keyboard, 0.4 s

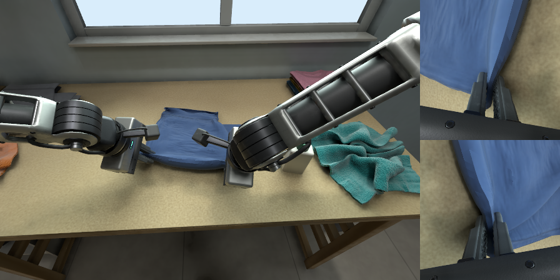R 47 383 283, -12 88 45, 12 -44 89, 10. L -157 384 312, 24 88 40, -13 44 -89, 11. Base. Head 0 46. Camera 405, 0 72 70, 100 0 0

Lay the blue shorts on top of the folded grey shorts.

R> d1 r33 w9 x4 L> d1 r32 w9 x4
